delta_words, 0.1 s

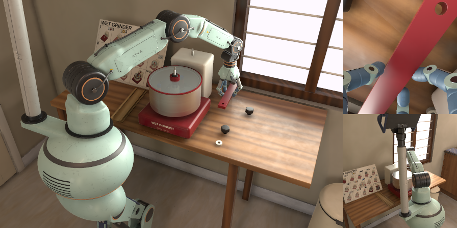R 250 921 1365, 1 100 0, -91 1 41, 36, tips 0 -31 147, 18 16 144, -18 16 144. Base. Camera 979, -1 61 79, 100 2 0

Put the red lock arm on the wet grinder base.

R up 51 tipaway 0 close 15t500514495i494491496m505491497 B500500500
